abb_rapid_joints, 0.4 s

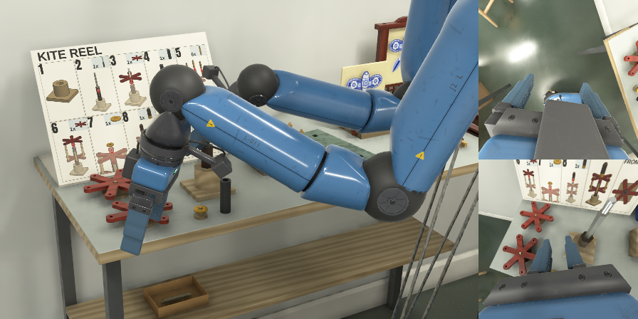R joints -16 -3 111 -35 -79 -130, 527 -221 129, 57 -43 -70, -59 -81 2, 28. L joints -5 15 104 1 -104 -3, 562 171 154, 26 -4 -97, -14 -99 0, 94. Torso joints 687. Base. Camera 382 1112 675, 4 -92 -40, -100 -5 1
T_ROB_R: MoveAbsJ [-15.7,-3.0,110.5,-35.2,-78.5,-130.5], vmax, fine, tool0;
T_ROB_R: g_MoveTo 28.5;
T_ROB_L: MoveAbsJ [-4.8,14.9,103.9,1.1,-103.6,-2.9], vmax, fine, tool0;
T_ROB_L: g_MoveTo 94.0;
Set_torso [686.9];
Set_base [0.0,0.0,0.0];

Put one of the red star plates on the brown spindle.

T_ROB_R: MoveAbsJ [-10.9,9.3,96.6,-30.0,-71.9,-137.2], vmax, fine, tool0;
Set_base [-0.1,-0.1,0.0];
